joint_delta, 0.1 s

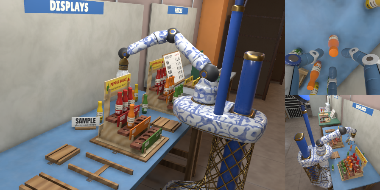R joints 19 54 49 85 -43 62 39, 580 103 168, -1 0 -100, 100 2 -1, 43, tips 0 -29 147, 26 15 147, -26 15 147. Torso joints 593. Base. Camera -299 1527 715, 43 -84 -32, -87 -48 9

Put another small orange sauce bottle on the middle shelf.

R496505495497494492502501t500500500i499500500m501499500 B500500500
